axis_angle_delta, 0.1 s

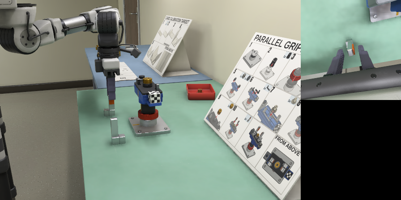R 477 -218 73, 0 0 -100, -20 -98 0, 35. Base. Camera 178 -1156 367, 40 86 -31, 90 -43 -2

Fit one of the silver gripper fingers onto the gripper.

position: -0.1 -0.1 -1.8; rotation: -0.69 -0.72 -0.14 0.1
base: 0.0 0.0 0.0
